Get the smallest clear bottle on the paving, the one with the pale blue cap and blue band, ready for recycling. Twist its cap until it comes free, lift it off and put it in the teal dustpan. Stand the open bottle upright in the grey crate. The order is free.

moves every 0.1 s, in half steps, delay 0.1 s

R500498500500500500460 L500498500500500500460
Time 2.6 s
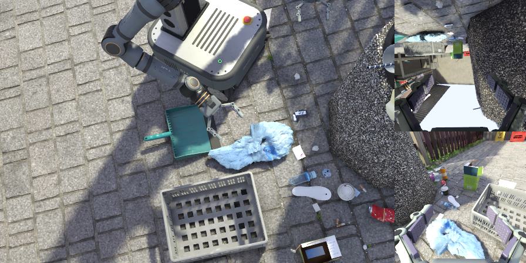C570 R473929394567537436428510431106e375860459 L564961523499525403600496498106e521878573

R515496494503504497460 L502494494498500499460
R537494487508508491460 L504488485500502497460
R560492478519522477500 L507472470498506490500
R578490472532540459466 L511452449495514478463
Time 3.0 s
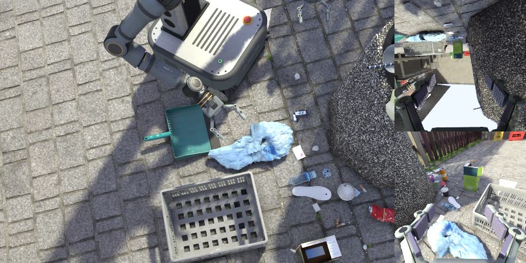C570 R476929393566537435427514433094e377862460 L564960522499525403600495497094e520879574

R582490470543554445500 L511434434490520465500
R576492472550560435500 L509422427486526454500
R566492477551562430500 L506416427485532446500
R558492481550562427500 L505414429483534442500
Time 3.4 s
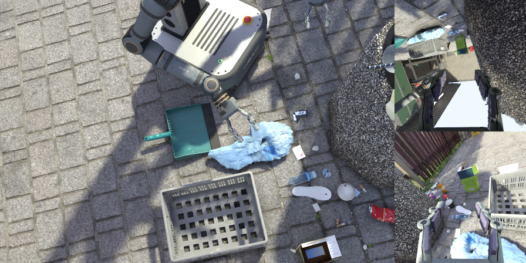C570 R489927388557535425421550464065e391874467 L566950511492521403596475487062e515880577

R554492482552562426500 L502412429483536439500
R548494483550562425500 L500412432482538438500
R547494484548562423500 L498410433483538436500
R544494485547562422500 L499408436483538436500
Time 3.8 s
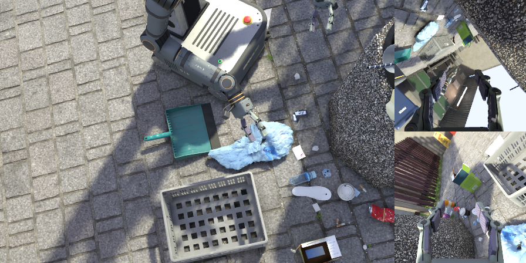C570 R498927384543536417445583508065e406882473 L567936500479518404577443472062e515881576

R543496486545560421500 L497406438483538436500
R541496485545560421500 L496408439482538438500
R540496486547560419500 L495406441483538439500
R540494486547562419500 L493406442483538439500
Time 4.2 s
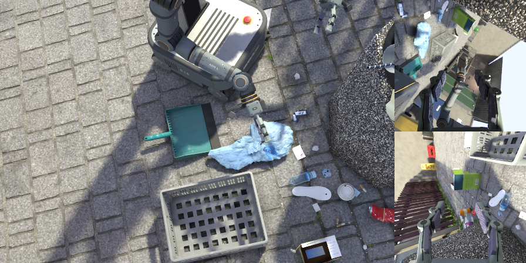C570 R505926382532542415494590542065e419885474 L566921489465519408545418465062e517880572

R540494486547562419500 L493406442485536440500
R540494486544562419500 L492406444483536442500
R540496486545562421500 L492404444485534443500
R540496486545564421500 L492404447485534446500
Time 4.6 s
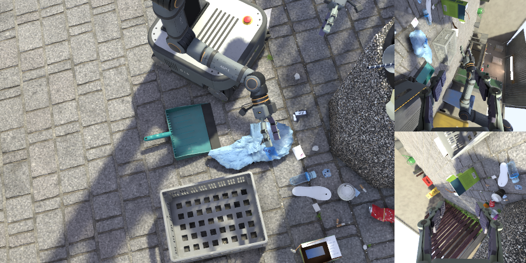C570 R511926379523551417549567556065e429886471 L565906480454526415508406467062e520880567

R541496488547564422500 L492404447485532446500
R541496488546564423500 L492404447485532449500
R541494488547562425500 L491402448486530452500
R541494488549562426500 L491402451487528453500
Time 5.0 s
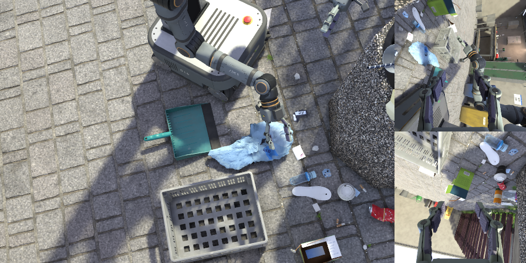C570 R518926377520563425588523542065e438885466 L564891471448534422474406477062e523878558

R541494488550562427500 L491400451488526456500
R544494488552564429500 L491400451488524459500
R544494488552564431500 L491400451490524463500
R547494487554562433500 L490400453491522464500
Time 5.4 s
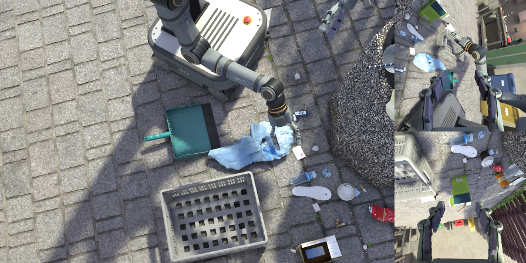C570 R525925375523574437597476508065e444884458 L563875463446542427448415488062e527875547

R550494487557562435500 L489400454492518470500
R551492485558560437500 L489398454493516474500
R555490484560560441500 L490398455494512482500
R559490482562558442500 L489398457496506489500
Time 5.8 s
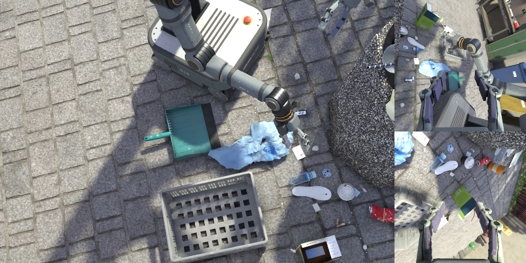C570 R533925373532582452577448464065e448880449 L561859455447549431434425498062e530868536

R570490478563558446500 L489398457
R583488476565556447500 L488398459
R587486474557546457500 L490406463
R584486474541532469500 L492420470
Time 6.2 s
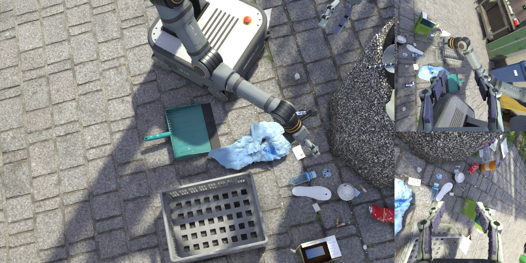C570 R545924369545584470543450425065e455874439 L560843447447550431431427500062e534860526

R564488480525518482500 L494442479
L496466489
hold
hold
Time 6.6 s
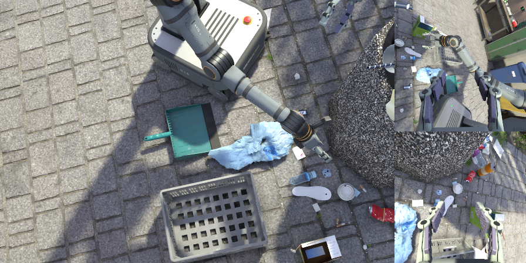C570 R555923365550583477529459414065e465864432 L559834444447550431431427500062e536854521

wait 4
R500496503 L499498504
hold
hold
L499498504
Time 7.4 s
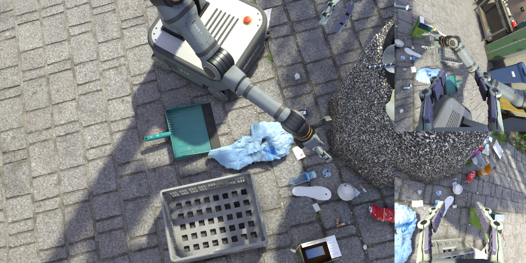C570 R555923365551583477529459414065e466864432 L559834444447550431431427500062e536854521

R499496502
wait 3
R499502502 L499502502
R499510502e503510500 L499510502e503510500
R499520502e503522500 L499520502e503520500
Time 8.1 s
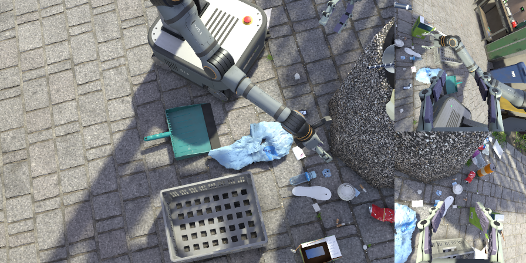C570 R555923365551583477529459414065e466864432 L559834444447550431431427500062e536854521

R499530502e503534500 L500532503e504532498
R499540502e503542500 L500542503e503542500
R499550502e503548500 L500552503e502550501
R499560502e506550499 L499562502e499556502
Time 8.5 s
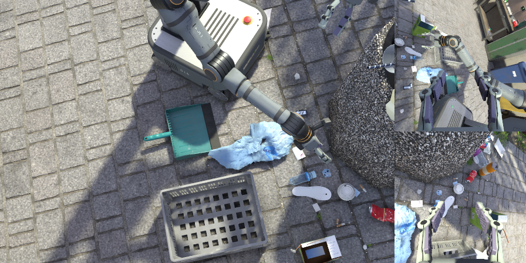C570 R555929365551583477529459414065e466869432 L559840444447550431431427500062e536859521

R500562503e506550499 L499564502e499558502
R500560503e506550499 L499562502e499558502
R500556503e504552498 L500556503e500554500
R499554502e503552500 L500554503e503554500
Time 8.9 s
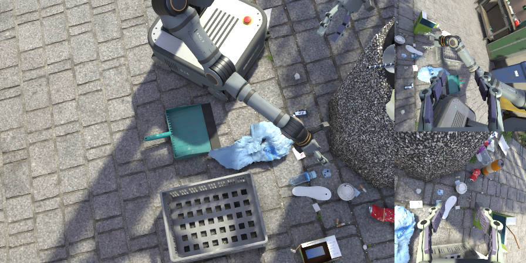C570 R555939366551583477529459414065e466878432 L559851444447550431431427500062e535869521

R499552502e503552500 L500554503e503554500
R499550502e503552500 L499552502e503552500
R499550502e504552498 L499554502e501552498
R499550502e503552500 L499552502e501552498
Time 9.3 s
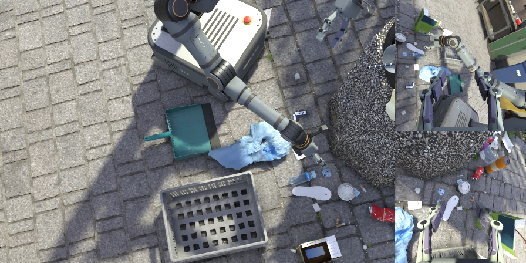C570 R555948366551583477529459414065e466887432 L559860444447550431431427500062e535878521

R499550502e503552500 L499550502e503552500
R499552502e504552498 L499552502e503552500
R499552502e504552498 L499552502e503552500
R500550500e504552498 L500552503e503552500
